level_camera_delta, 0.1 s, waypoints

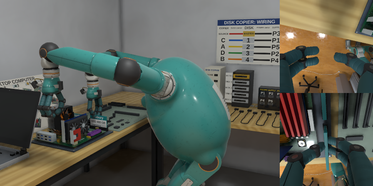R -233 417 1561, 3 100 2, 48 -3 88, 1, tips 0 -10 145, 12 9 146, -12 9 146. L -319 306 1128, 0 100 0, 33 0 95, 27, tips 0 23 129, 12 -21 130, -12 -22 130. Base. Camera 500, 0 19 98, 100 1 0

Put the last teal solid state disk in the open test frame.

R500507500500500500499t500520490i500483492m500483491 L500500500500499500501t500500500i500500500m500500500 B500500500
